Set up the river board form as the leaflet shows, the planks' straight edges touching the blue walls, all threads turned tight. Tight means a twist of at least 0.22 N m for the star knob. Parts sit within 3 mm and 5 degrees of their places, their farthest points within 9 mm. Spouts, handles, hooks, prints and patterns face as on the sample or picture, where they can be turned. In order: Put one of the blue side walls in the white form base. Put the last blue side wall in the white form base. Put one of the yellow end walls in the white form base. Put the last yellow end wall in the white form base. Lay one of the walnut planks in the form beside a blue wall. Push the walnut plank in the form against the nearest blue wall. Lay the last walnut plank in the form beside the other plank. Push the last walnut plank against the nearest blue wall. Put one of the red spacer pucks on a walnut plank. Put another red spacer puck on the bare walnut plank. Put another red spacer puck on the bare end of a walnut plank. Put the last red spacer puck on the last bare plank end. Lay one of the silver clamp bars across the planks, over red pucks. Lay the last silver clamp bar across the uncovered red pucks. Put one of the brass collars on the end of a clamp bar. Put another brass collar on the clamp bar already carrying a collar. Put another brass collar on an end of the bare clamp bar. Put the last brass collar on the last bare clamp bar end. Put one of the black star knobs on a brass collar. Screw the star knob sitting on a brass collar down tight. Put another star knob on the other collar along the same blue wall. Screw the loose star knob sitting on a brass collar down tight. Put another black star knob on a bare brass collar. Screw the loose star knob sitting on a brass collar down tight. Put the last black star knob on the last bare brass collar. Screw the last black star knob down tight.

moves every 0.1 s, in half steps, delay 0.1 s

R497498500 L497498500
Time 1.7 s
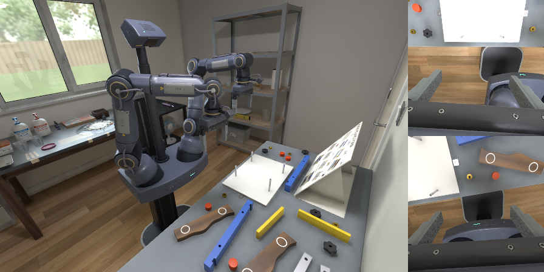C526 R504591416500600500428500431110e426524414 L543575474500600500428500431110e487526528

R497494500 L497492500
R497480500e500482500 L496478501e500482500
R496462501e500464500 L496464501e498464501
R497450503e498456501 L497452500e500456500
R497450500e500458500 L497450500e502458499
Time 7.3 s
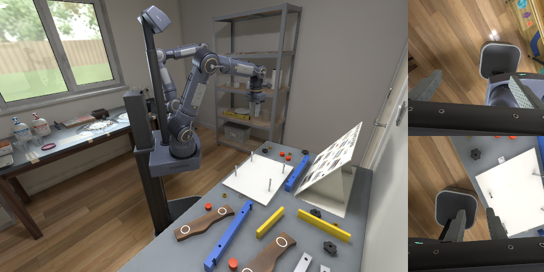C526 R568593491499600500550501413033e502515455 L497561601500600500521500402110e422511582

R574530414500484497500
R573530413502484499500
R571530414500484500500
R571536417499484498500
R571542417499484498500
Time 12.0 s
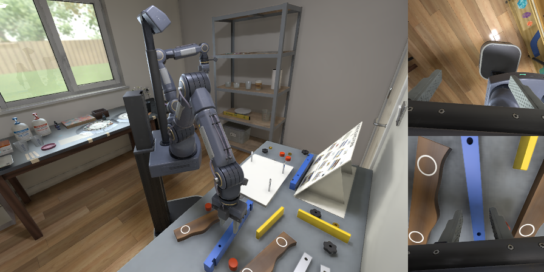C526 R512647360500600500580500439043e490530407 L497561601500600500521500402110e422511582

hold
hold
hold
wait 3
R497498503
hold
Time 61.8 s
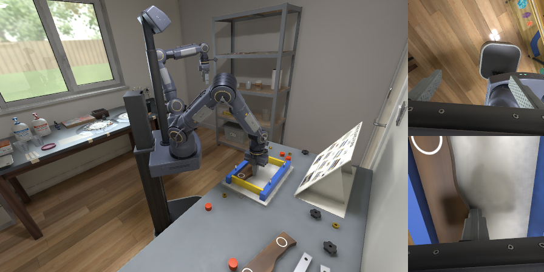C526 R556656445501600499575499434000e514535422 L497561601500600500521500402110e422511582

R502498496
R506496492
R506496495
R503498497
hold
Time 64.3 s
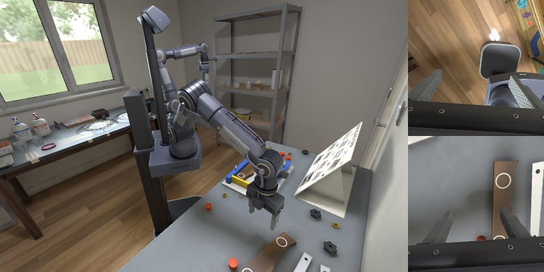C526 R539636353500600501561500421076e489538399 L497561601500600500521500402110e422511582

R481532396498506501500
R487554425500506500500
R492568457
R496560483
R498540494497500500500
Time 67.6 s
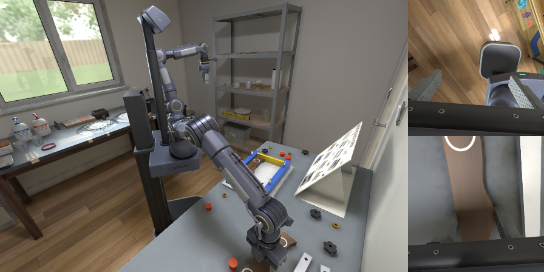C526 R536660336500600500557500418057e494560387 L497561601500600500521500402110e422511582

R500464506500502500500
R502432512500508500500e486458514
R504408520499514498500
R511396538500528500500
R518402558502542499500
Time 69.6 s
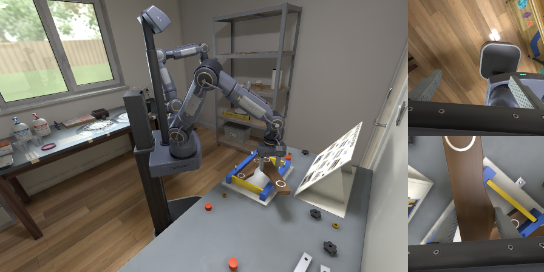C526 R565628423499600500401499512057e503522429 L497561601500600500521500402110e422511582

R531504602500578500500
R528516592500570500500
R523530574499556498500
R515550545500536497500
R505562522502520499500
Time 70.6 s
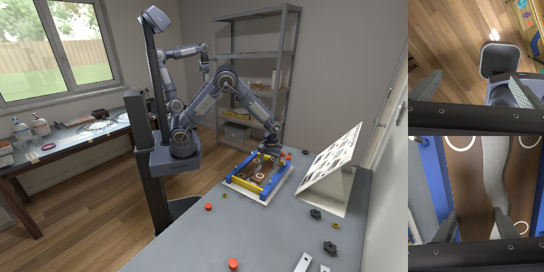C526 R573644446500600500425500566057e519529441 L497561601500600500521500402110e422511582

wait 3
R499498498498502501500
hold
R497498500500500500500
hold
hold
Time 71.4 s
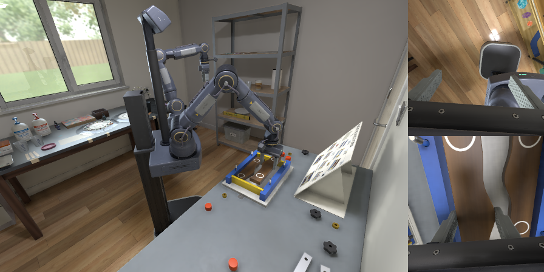C526 R573644446500600500425500566057e519529441 L497561601500600500521500402110e422511582

hold
R500502500
R500508500
R498524501e513514494
R497538500
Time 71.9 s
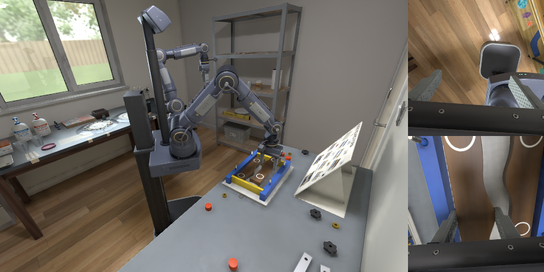C526 R573647446500600500425500566057e520531441 L497561601500600500521500402110e422511582

R497542500
R497538500
R500524500
R499512498499500498510
R497504500499500498506
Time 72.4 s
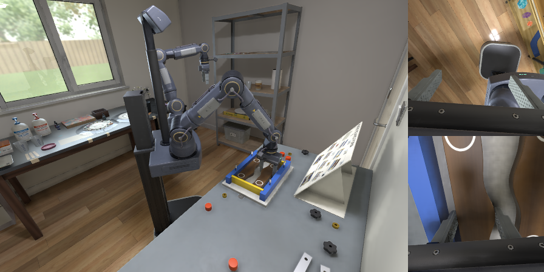C526 R573656446500600500425500566057e525535441 L497561601500600500521500402110e422511582

R497500500500500500500
R498498501
hold
hold
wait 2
R497482500
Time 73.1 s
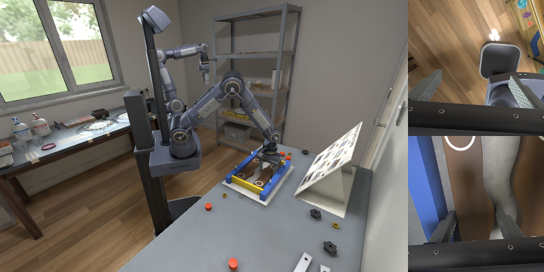C526 R573656446500600500425500566063e525535441 L497561601500600500521500402110e422511582

R497468500
R496466501
R490472506500500500460
R479482518500500500460
R466496528500500500460
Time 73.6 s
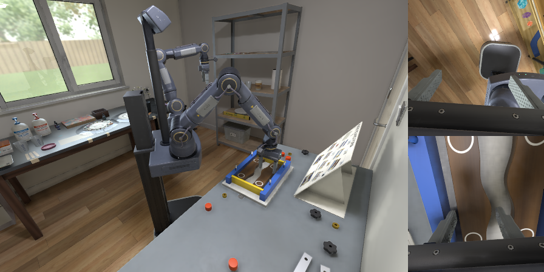C526 R572649447500600500425500566063e521530442 L497561601500600500521500402110e422511582

R463504531500500500460
R467506526500500500460
R480504514500500500471
R494502505
R498514501
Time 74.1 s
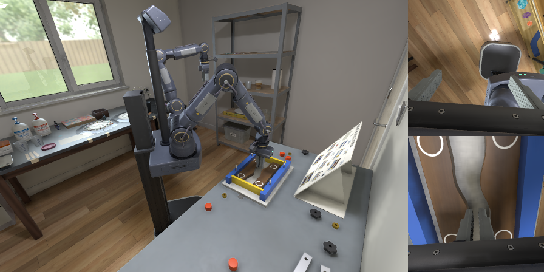C526 R565650454500600500425500566000e519528445 L497561601500600500521500402110e422511582

R499526498
R505526493
R512516487
R517508483
R519502482
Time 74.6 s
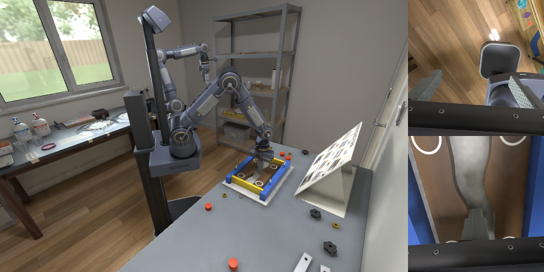C526 R567655451500600500425500566000e523532444 L497561601500600500521500402110e422511582

R514500486
R509498489
R503498495
hold
R495496504
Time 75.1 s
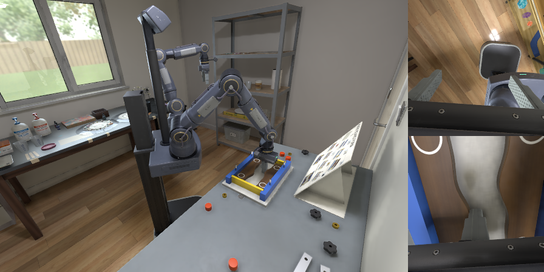C526 R569656449499600500425500566000e524533443 L497561601500600500521500402110e422511582

R491496508
R490496506
hold
hold
hold
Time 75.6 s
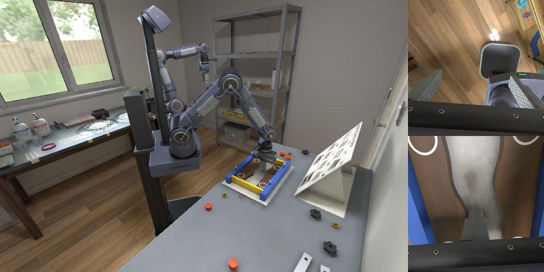C526 R568655450500600500425500566000e523532444 L497561601500600500521500402110e422511582

R498486501e492494491
R500468503
R503450503500496500500
R509438511500488500500
R525450526500474500500
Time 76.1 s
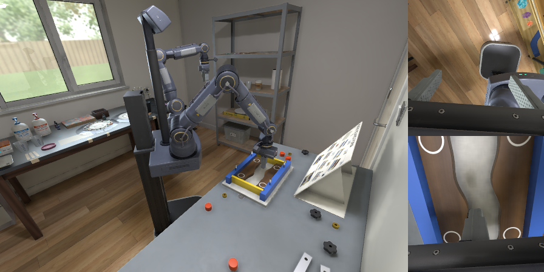C526 R569645452500600500422500563000e518528442 L497561601500600500521500402110e422511582

R539470543500460500540
R560486562500442500540
R572494576500428500540
R577498582500420500540
R579498585500418500540
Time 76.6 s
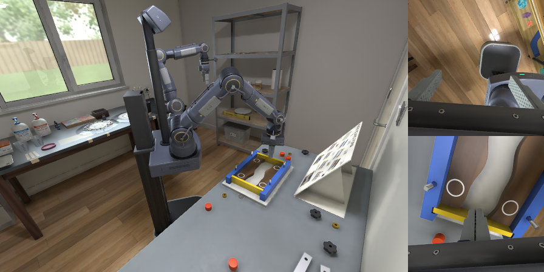C526 R588641471499600500400499503022e527535448 L497561601500600500521500402110e422511582

R579500585500420500533
R578502583502420499500
R574504579502424499500e549578543
R568510571500432497500e544584546
R551532551500450497500
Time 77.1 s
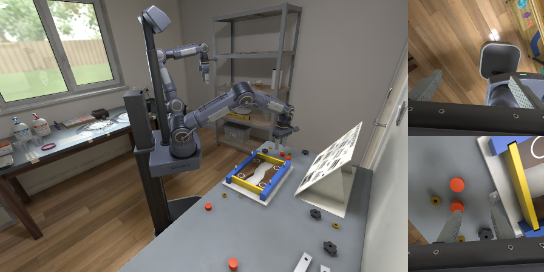C526 R607643491499600500418499442048e541556460 L497561601500600500521500402110e422511582

R531550531502468499500
R514544514502484499500
R504534505
R502516499
hold
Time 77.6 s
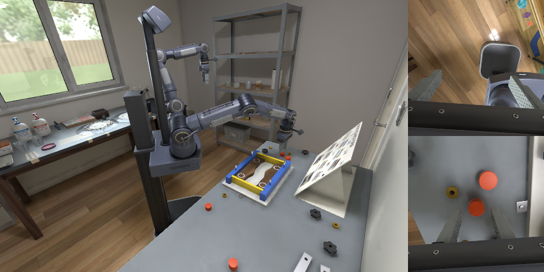C526 R612653496500600500428500431048e545567465 L497561601500600500521500402110e422512582

R499498498
hold
R499500498
R499510498
R496524498
R496528498
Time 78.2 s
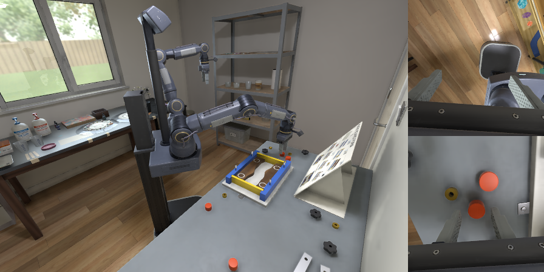C526 R611656496500600500428500431048e545568465 L497561601500600500521500402110e422512582

R497526497500500500460
R499516498500500500460
R499506498500500500460
R497500500
R497500500499500498462
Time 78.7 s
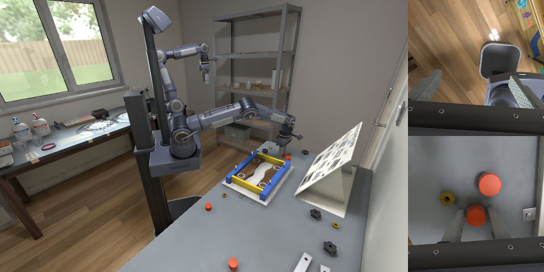C526 R611660496500600500428500431029e546570465 L497561601500600500521500402110e422512582

hold
hold
hold
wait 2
R497484497
R495462497
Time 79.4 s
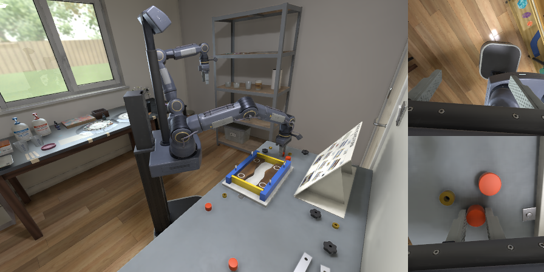C526 R611659495500600500428500431028e545569465 L497561601500600500521500402110e422512582

R488426495
R479402491501498502500
R460400481
R440416472500496500500
R417446457500496500500e448412442
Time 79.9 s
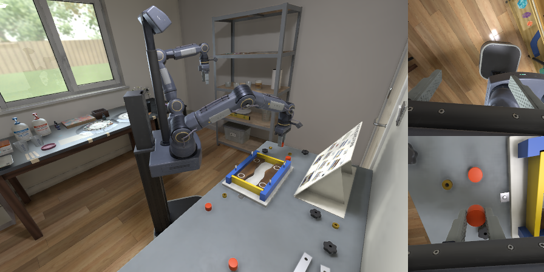C526 R603637492501600500429500429028e537549458 L497561601500600500521500402110e422512582

R398474447498496501500e442420434
R386492442500494503500
R384498443501494502500
R394504448501496502500
R409512457498496501500
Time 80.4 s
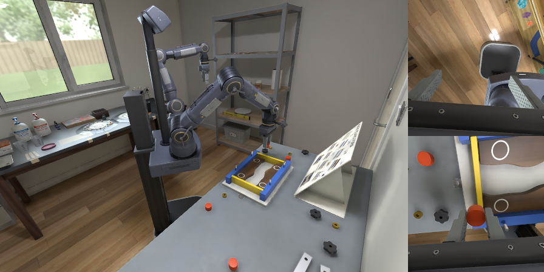C526 R574634477501600500432501426028e520529443 L497561601500600500521500402110e422511582

R440532472498496501500
R471550485
R489550493
R493538498
R496520498
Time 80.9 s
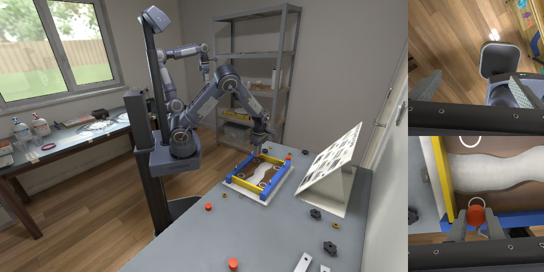C526 R566645473500600500434499425028e520530442 L497561601500600500521500402110e422511582

hold
hold
hold
R500502500
R500508500502500499500
R497518500
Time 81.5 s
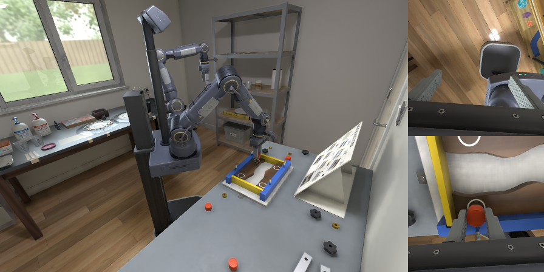C526 R566646473500600500434500425028e521531442 L497561601500600500521500402110e422511582

R497528500
R499524498
R499512498500500500515
hold
hold
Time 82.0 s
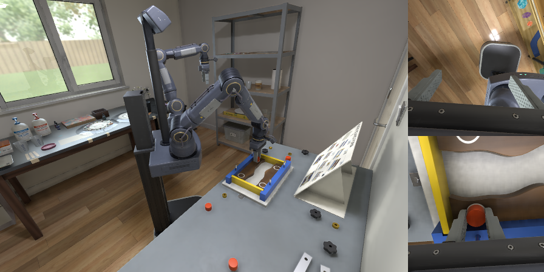C526 R566651473500600500434500425032e524533443 L497561601500600500521500402110e422511582

hold
hold
hold
R500482500
R503466500
R517454504e488490489
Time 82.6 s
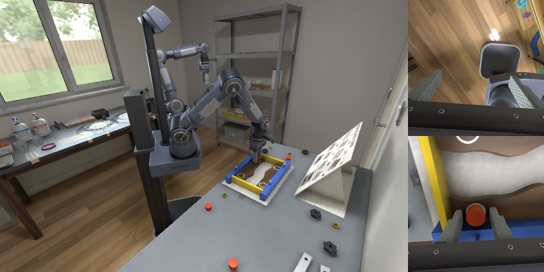C526 R566649473500600500434500425043e522532442 L497561601500600500521500402110e422511582

R538454507500502500505
R571472513500504500500
R605490522500504500500
R621498526500506500500
R623498525500506500500
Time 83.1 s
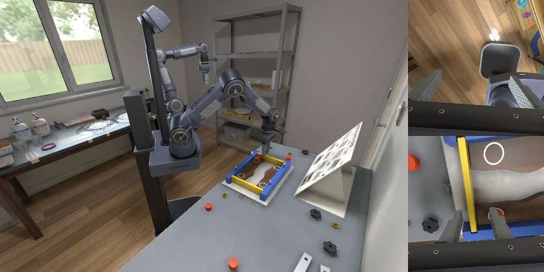C526 R585642477500600500432500427043e531540446 L497561601500600500521500402110e422511582

R619502523500506500500
R609508521500504497500
R581528515500504497500
R553548510
R528550502
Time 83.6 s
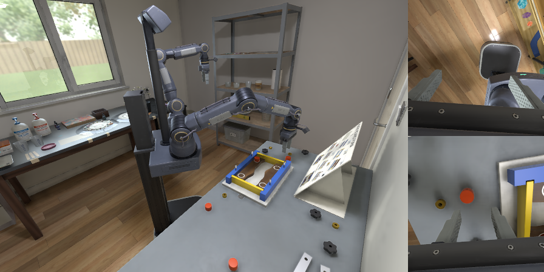C526 R613646483499600500428500430048e544563458 L497561601500600500521500402110e422511581

R510540499
R502522499
hold
hold
hold
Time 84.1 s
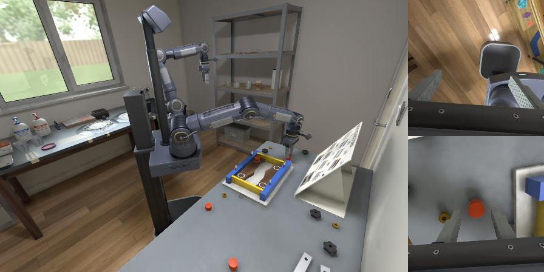C526 R616653483500600500428500430048e545568460 L497561601500600500521500402110e422511581

R497510500
R497524500
R497530500
R499526498500500500460
R499516498500500500460
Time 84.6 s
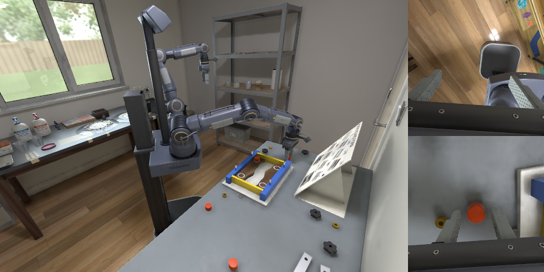C526 R616659483500600500428500430048e546571460 L497561601500600500521500402110e422511582

R499506498500500500460
R497500500500500500460
R497500500500500500471
hold
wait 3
R497484500e499496496
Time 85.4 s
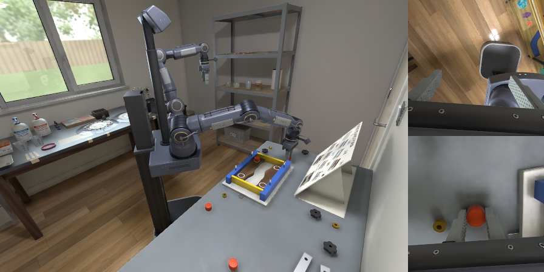C526 R616660483500600500428500430028e546572460 L497561601500600500521500402110e422511582

R496466498e495484491
R494436492e488460489
R488410489e484444484
R476402478500498500500
R465414464
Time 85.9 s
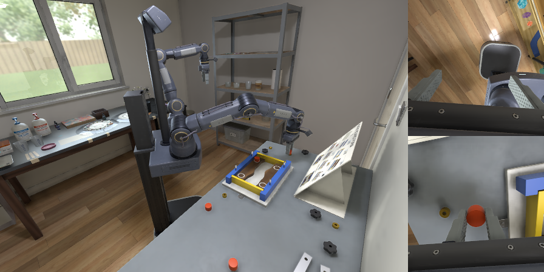C526 R613642480500600500429500430028e542559456 L497561601500600500521500402110e422511582

R449442446500496500500
R434470430500494500500
R425488420500494500500
R421496415501494502500
R431504427
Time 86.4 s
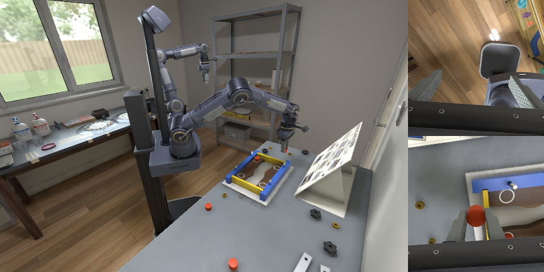C526 R594634459501600501432501426028e529540439 L497561601500600500521500402110e422511582

R446512446498496501500
R467532467
R484548484
R495546497
R499532498e512520493
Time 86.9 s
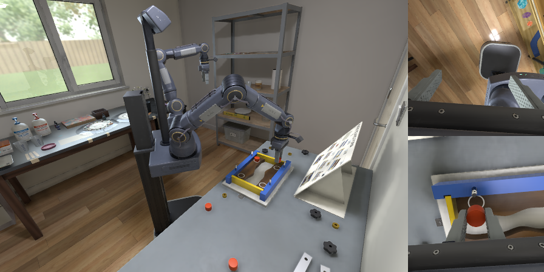C526 R588643453500600500434500425028e526540435 L497561601500600500521500402110e422511582

R499516498e506512492
hold
hold
hold
R498500501
R497506500
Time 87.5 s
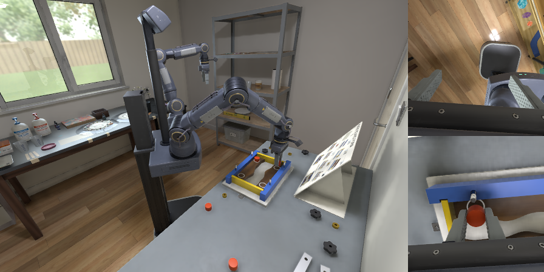C526 R588646453500600500433500425028e527541434 L497561601500600500521500402110e422511582

R499518498
R499528498
R498524501
R497514500502500499515
R497504500
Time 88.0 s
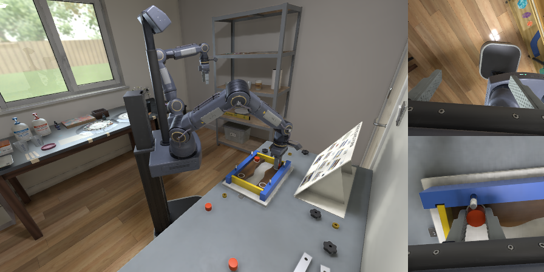C526 R588651453500600500434500425028e529544434 L497561601500600500521500402110e422511582

hold
hold
hold
hold
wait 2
R499484498
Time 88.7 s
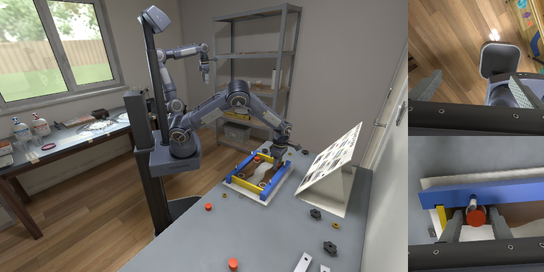C526 R588651453500600500434500425043e529544434 L497561601500600500521500402110e422511582

R496466498
R485446492500498500500
R470438483500496500505
R443452470500492500500
R419470453500488500500
